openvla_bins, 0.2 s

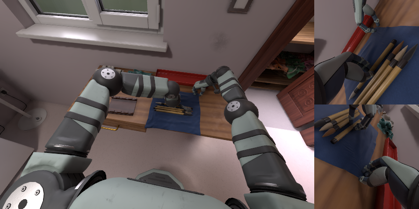R 260 -65 767, 13 62 78, -90 -26 35, 10, tips 13 28 105, 18 51 105, 4 50 105, -11 51 102. L 107 3 719, 0 56 83, -30 79 -54, 7, tips 13 -30 104, 18 -49 105, 4 -48 105, -10 -45 102. Base. Head 10 55. Camera 1408, 0 -57 -82

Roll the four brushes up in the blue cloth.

128 128 128 128 128 128 32 128 128 128 128 128 128 128 128 128 128 128 128 128 130 127 128 128 128 0 129 125 127 127 130 128 128 129 128 128 128 128 128 128 128 128 128
